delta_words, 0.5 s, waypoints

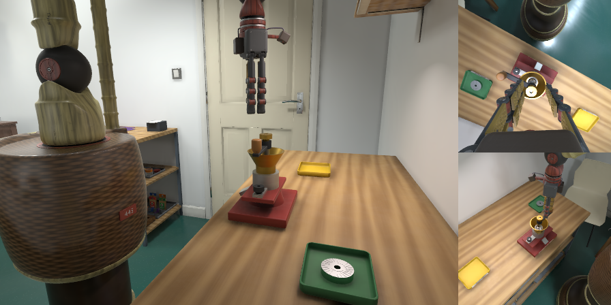R 61 53 750, 0 100 0, -17 0 98, 45. Base. Camera 346, -1 23 97, 100 3 0

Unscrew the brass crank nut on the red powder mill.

R right 33 down 56 near 5 tipaway 0 B500500500
